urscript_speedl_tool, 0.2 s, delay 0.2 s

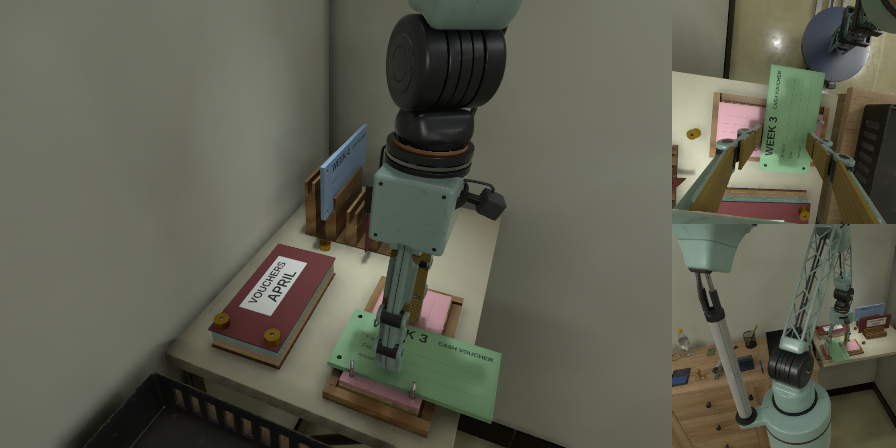R 90 445 404, -3 100 -6, -39 -7 -92, 87. Camera 510, 0 57 83, 100 -1 0

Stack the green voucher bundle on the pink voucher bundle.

speedl(in_tool([0.001, 0.004, 0.002, 0.02, -0.01, -0.01]), a=5)
rq_move(78)
